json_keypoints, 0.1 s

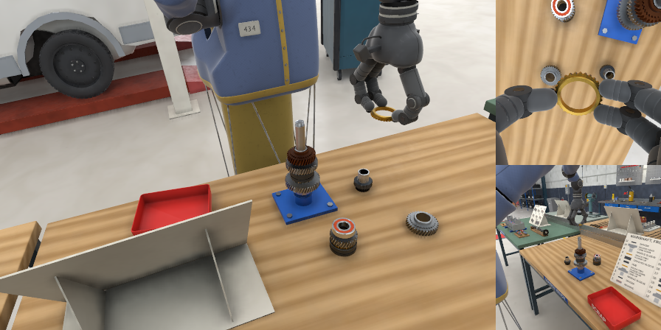R 711 87 283, 0 0 -100, -98 -18 0, 40, tips 0 -34 159, 15 30 160, -15 28 160. Base. Camera 1253 -279 631, -81 11 -58, 23 96 -13
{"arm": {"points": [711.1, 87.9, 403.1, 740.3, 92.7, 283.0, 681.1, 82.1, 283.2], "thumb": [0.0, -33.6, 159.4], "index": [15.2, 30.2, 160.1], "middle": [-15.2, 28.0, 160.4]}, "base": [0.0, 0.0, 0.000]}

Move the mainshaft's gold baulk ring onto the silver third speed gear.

{"arm": {"points": [735.1, 121.2, 369.3, 758.2, 125.3, 249.4, 713.5, 117.4, 249.2], "thumb": [0.0, -23.6, 154.4], "index": [15.2, 24.2, 157.9], "middle": [-15.2, 19.0, 157.1]}, "base": [0.0, 0.1, 0.000]}
